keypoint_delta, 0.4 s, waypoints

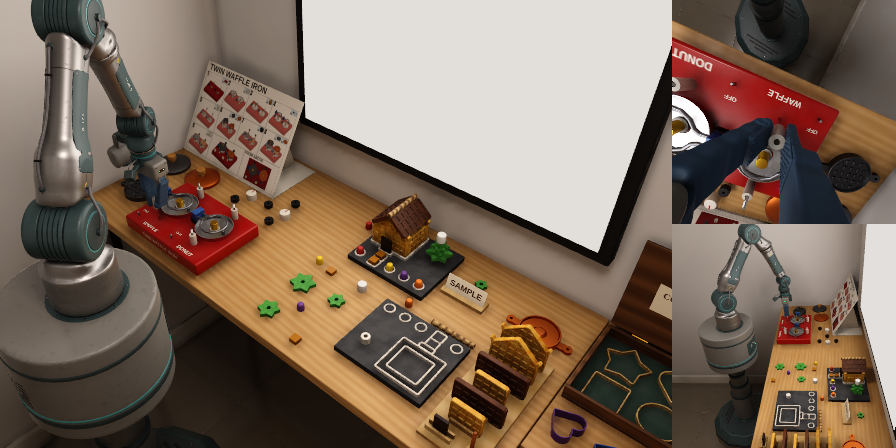R -488 1032 1361, 0 100 1, -82 -1 58, 15. Base. Camera 1139, 0 63 77, 100 0 0

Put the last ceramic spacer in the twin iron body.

R501507498493501507506501497 B501499500
